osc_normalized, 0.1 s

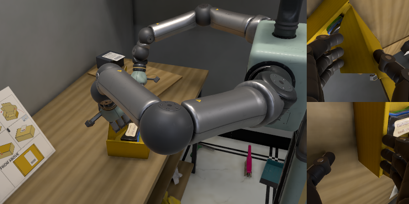R 588 -79 64, -11 56 -82, -17 81 57, 72, tips 0 -46 145, 23 44 147, 0 44 146, -23 44 146. L 551 191 181, 22 -55 -81, 81 -37 46, 46, tips 0 34 145, 23 -30 147, 0 -30 147, -23 -30 147. Base. Camera 108 959 799, 30 -79 -54, -94 -35 -2

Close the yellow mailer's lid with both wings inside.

[-0.005, 0.013, -0.017, 0.093, 0.025, 0.005, 0.09, 0.000, 0.000, 0.000, 0.000, 0.000, 0.000, 0.000, 0.000, 0.000, 0.000, 0.000, 0.000, -0.034, -0.009, -0.021, 0.024, -0.050, -0.001, 0.29, 0.000, 0.000, 0.000, 0.000, 0.000, 0.000, 0.000, 0.000, 0.000, 0.000, 0.000, 0.000, 0.000, 0.000, 0.000]
